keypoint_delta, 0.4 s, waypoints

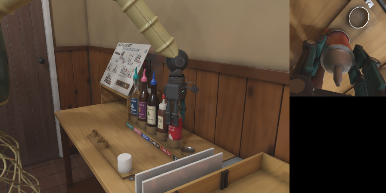R 120 336 889, 0 100 -1, -54 0 -84, 51. Camera 481, 0 26 96, 100 1 0

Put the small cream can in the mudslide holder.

R498504500494500493506500508
